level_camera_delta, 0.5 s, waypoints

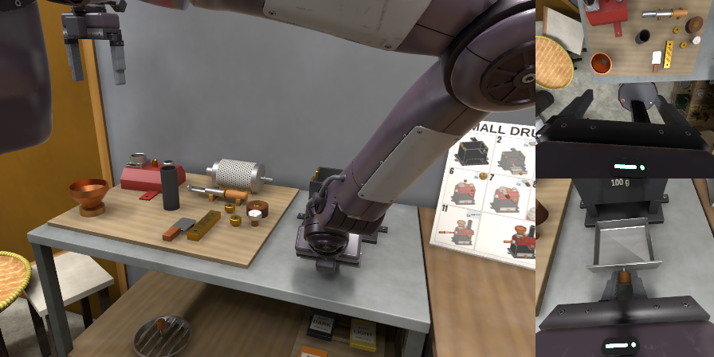R 131 419 636, 18 74 64, 97 0 -26, 20. L -351 86 794, 0 100 0, 90 0 -43, 110. Base. Camera 439, 1 36 93, 100 -2 0

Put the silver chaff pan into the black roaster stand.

R498500500500501500480 L500500500 B500501500
